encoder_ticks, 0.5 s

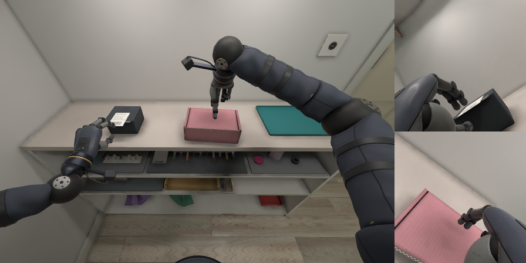R joints 91 28 -71 92 64 -99 67, 590 -108 955, -15 2 -99, 97 -16 -16, 84, tips 15 -2 124, 24 96 125, 7 96 126, -10 40 66, -21 39 59. L joints 62 77 -89 129 -41 -54 114, 555 278 900, 85 -7 -53, -53 4 -85, 26, tips 15 -26 124, 24 -67 125, 6 -68 125, -10 -40 66, -22 -39 59. Torso joints 552. Base. Head -5 43. Camera 133 -6 1269, 73 -6 -68, -8 -100 0
3081,2371,1235,3095,2778,918,2807,84,15,-2,124,24,96,125,7,96,126,-10,40,66,-21,39,59,2748,2925,1037,3518,1582,1429,3343,26,15,-26,124,24,-67,125,6,-68,125,-10,-40,66,-22,-39,59,552,0,0,2048,1997,2535

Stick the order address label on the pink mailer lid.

3081,2371,1235,3096,2778,917,2808,73,15,3,124,24,90,125,7,91,126,-10,40,66,-21,39,59,2761,2871,1058,3447,1609,1458,3333,17,15,-31,124,24,-63,125,6,-64,125,-10,-40,66,-22,-39,59,552,0,0,2048,1997,2535
